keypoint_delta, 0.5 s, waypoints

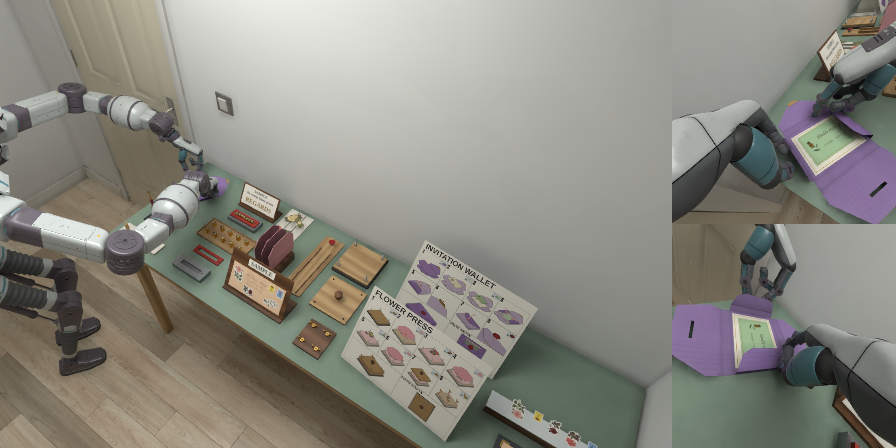R -503 1454 1483, 1 100 1, 20 -1 98, 0, tips 44 96 117, 40 136 149, 7 50 81. L -616 1427 1647, -3 95 -32, -96 -11 -24, 5, tips 22 -39 152, 24 -74 153, 8 -54 92. Base. Camera 1466, 3 73 68, 100 -4 0

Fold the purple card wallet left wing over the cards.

R501505501499499495499500495t500500500i499498502m500499500 L517506471484503515500504514t499504502i499494501m500501501
